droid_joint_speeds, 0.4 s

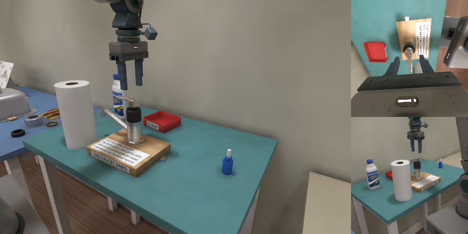R joints 0 7 4 100 0 73 85, 488 27 229, 0 1 -100, -99 -15 0, 54. Torso joints 435. Camera 100 -495 385, 69 61 -38, 67 -75 1

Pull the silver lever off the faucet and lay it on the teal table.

[-0.01, 0.07, 0.00, 0.17, 0.00, -0.24, 0.01, 0.51, 0.000]
